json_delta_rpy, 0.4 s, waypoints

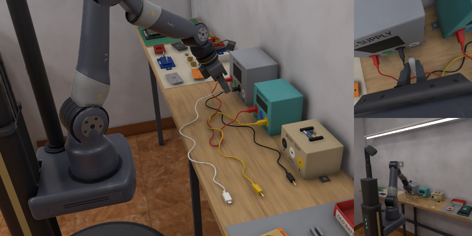R 524 152 65, 43 1 -90, 2 -100 0, 15. Base. Camera 167 -1000 674, 13 85 -51, 98 -20 -8

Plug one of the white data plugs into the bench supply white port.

{"arm": {"position": {"x": 3.1, "y": -2.5, "z": -3.4}, "rotation": {"roll": 0.0, "pitch": 0.0, "yaw": -1.0}, "grip": 0.00}}
